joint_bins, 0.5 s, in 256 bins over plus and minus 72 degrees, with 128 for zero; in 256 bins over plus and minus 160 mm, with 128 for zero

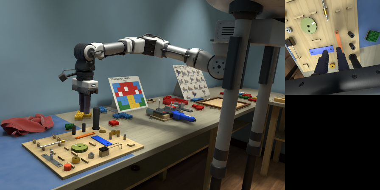R joints -13 101 -98 89 -78 82 6, 546 470 135, -1 -1 -100, 100 7 -1, 21. Torso joints 616. Base. Camera -254 925 397, 71 -68 -20, -68 -73 7

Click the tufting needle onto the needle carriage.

108 119 123 102 124 126 122 48 128 128 128 128
